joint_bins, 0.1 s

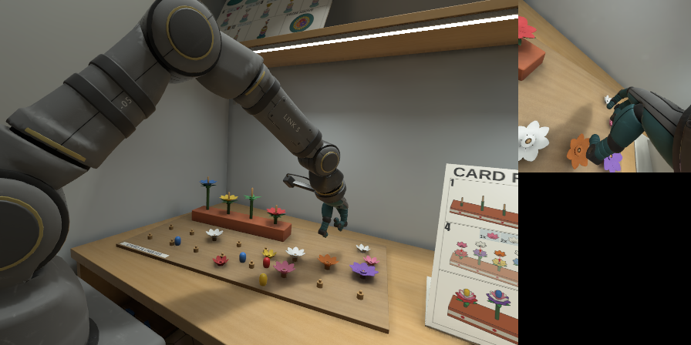R joints 19 34 -2 90 16 20 -19, 588 -165 80, 0 1 -100, 97 -24 0, 35, tips 13 7 93, 13 72 94, 5 36 62. Torso joints 497. Base. Camera -11 -340 314, 83 54 -16, 55 -83 5

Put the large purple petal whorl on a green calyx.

143 133 136 124 131 129 115 111 128 128 128 128 128 128 128 128 128 128 128 128 128
